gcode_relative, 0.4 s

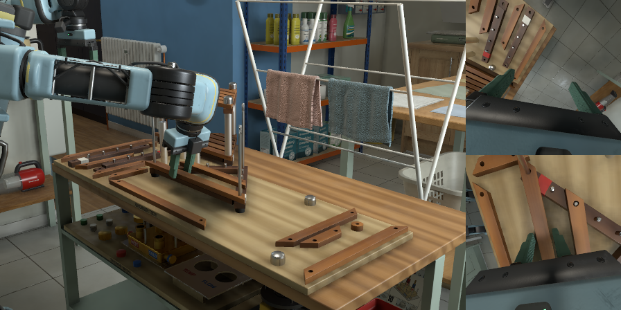R 511 -94 58, -6 30 -95, 99 17 -1, 35. L 408 368 273, 0 1 -100, -50 87 0, 110. Base. Camera -92 -1309 510, 51 81 -29, 85 -53 0

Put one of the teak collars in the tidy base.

T1 G91 G1 X0.2 Y0.0 Z20.8 A0.0 B0.0 C0.0 S35.3
